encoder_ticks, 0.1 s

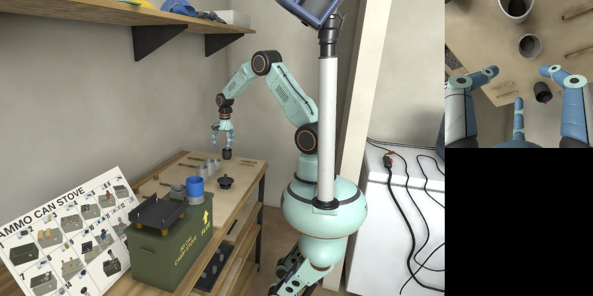R joints 29 33 93 3 49 20, 466 -260 154, 0 -1 -100, 63 -77 0, 77, tips 0 -47 147, 40 23 146, -41 23 147. Torso joints 303. Base. Camera -66 1107 659, 35 -87 -34, -93 -37 0
2375,2422,3104,2087,2606,2274,77,0,-47,147,40,23,146,-41,23,147,303,0,0,2048

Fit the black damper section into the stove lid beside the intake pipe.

2418,2488,3011,2089,2627,2266,78,0,-47,147,41,23,147,-41,23,147,303,0,0,2048
